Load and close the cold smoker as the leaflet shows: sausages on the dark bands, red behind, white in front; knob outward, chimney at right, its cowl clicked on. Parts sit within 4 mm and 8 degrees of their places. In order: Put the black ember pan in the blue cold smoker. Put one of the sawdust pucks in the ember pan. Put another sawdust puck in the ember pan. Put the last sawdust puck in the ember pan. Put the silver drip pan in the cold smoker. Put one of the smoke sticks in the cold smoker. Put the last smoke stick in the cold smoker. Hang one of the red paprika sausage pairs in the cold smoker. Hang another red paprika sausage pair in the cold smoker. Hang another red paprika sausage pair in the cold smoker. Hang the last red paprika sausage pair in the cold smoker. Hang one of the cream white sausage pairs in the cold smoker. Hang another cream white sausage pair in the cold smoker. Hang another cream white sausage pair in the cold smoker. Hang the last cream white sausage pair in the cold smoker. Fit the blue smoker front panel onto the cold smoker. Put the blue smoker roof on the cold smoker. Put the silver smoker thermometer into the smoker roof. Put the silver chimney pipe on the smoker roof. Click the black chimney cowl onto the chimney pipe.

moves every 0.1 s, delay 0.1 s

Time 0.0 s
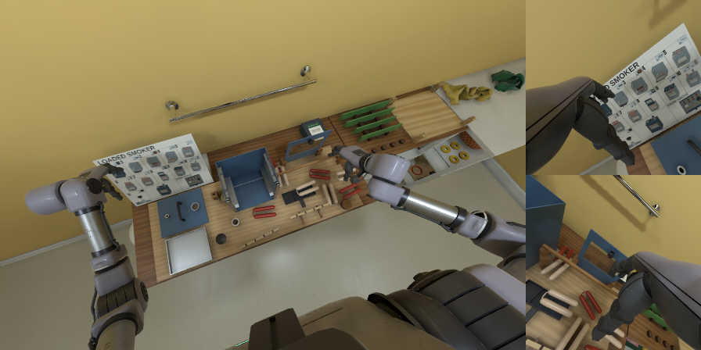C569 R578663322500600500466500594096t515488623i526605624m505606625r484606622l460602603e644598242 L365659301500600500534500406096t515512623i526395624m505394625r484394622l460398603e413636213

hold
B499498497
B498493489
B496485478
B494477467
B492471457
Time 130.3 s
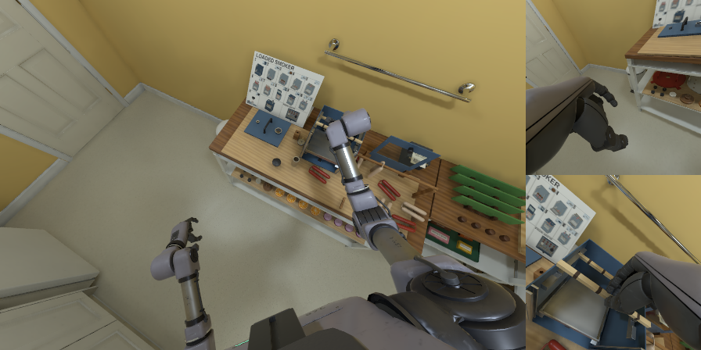C569 R581657368502600502547497588004t514534625i521554626m505554626r488543556l472540550e581635268 L424697266525596511545499411036t515489624i524419626m505457574r489460566l473462559e461644167

R499514500497499501500
R500517499
R501517500t503520493m500490494
R501513501
R501508502
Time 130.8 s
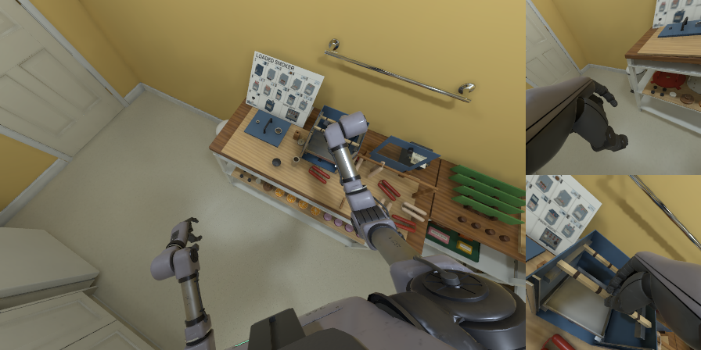C568 R581665368501600499546500589004t514534625i521554626m505553625r488543556l472540550e580635267 L424697266525596511545499411036t515489624i524419626m505457574r489460566l473462559e461644167

R502503504
R502502504
R501504501
R499505498
R499504498
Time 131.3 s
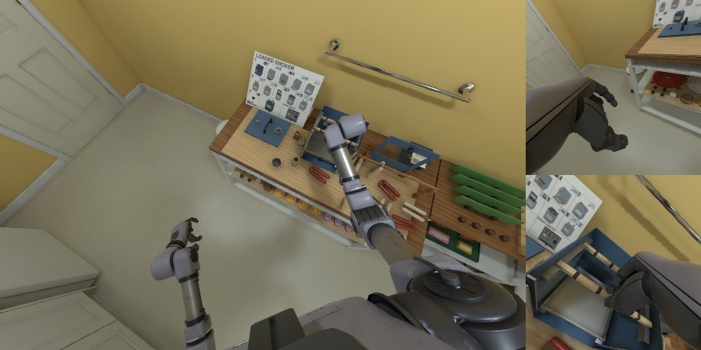C568 R582667368501600500546500589004t514534625i521554625m505553625r488543556l472540550e580635267 L424697266525596511545499411036t515489624i524419626m505457574r489460566l473462559e461644167

hold
hold
hold
hold
R499501499
hold
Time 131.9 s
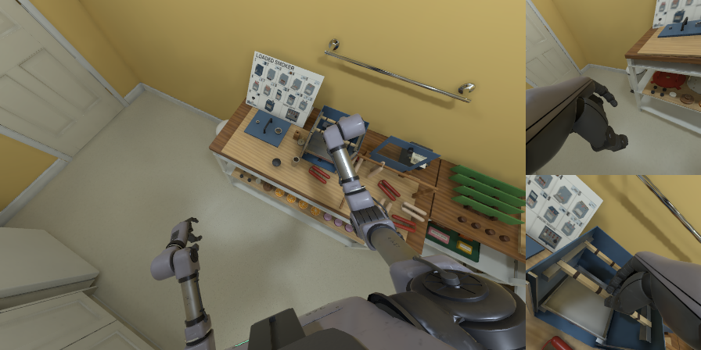C568 R582667368501600500546500589004t514534625i521554625m505553625r488543556l472540550e580635267 L424697266525596511545499411036t515489624i524419626m505457574r489460566l473462559e461644167

hold
Rt502515495i499492497m500493497
Rt500505499i500497499m500498499
Rt500499500i500501500m500501500
hold
Rt500499500i500501500
Rm500500499
Rt500497500i500502500m500503500
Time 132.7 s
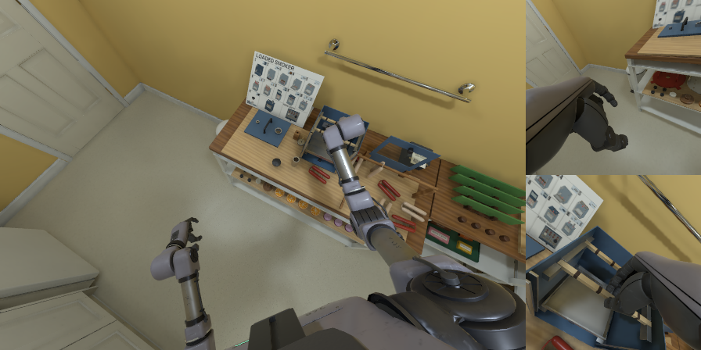C568 R582667368501600500546500589009t513532625i521556626m505556625r488543556l472540550e579636266 L424697266525596511545499411036t515489624i524419626m505457574r489460566l473462559e461644167

Rt501495499i501508499m500508499r500499503l500499503
Rt501495499i501510499m500509500r500499505l501498505
Rt501498499i501507499r500499505l501498506
Rt501500500i500502501m500502501r500499505l500499505
Rr500499505l500500504
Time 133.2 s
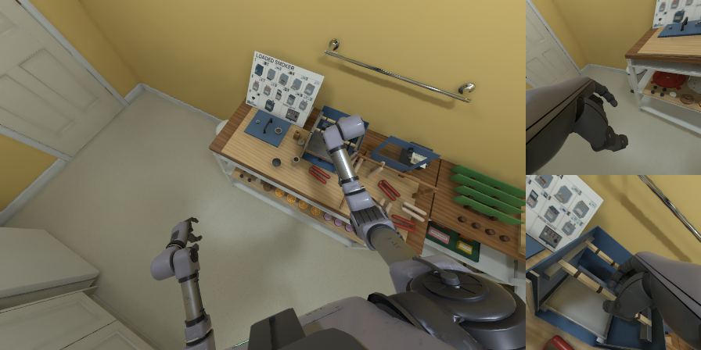C568 R581668368501600500546500589023t515527624i522566625m505565625r488541562l473537557e579636266 L424697266525596511545499411036t515489624i524419626m505457574r489460566l473462559e461644167

R500498500t500501500i500499500r500499504
R500487500t500501500r500499502
R500473500
R498462496
R496458492
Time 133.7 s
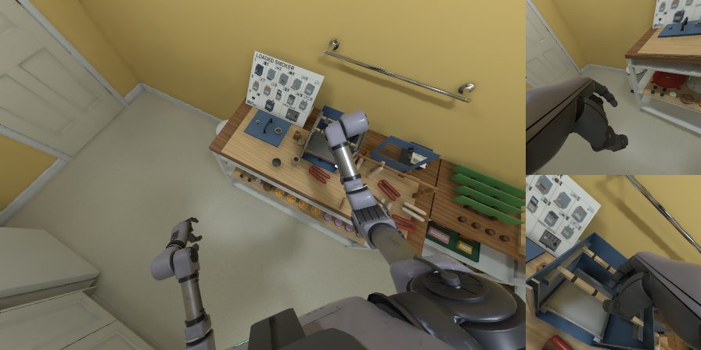C568 R581658367501600500546499589021t515529624i522565625m505565625r489540566l473538559e581634268 L424697266525596511545499411036t515489624i524419626m505457574r489460566l473462559e461644167

R494465490
R495474491
R497487495
R499496498
hold
